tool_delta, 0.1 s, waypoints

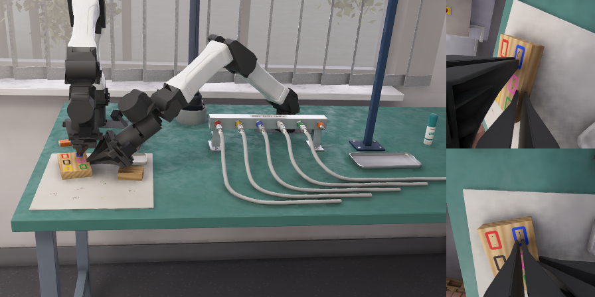R -340 565 1238, -8 100 4, 93 7 36, 5. L -303 574 1214, -75 60 -27, 56 80 22, 8. Camera 597, 2 40 92, 100 -6 0

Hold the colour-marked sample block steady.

R501499499501500500507 L500500500500500500499
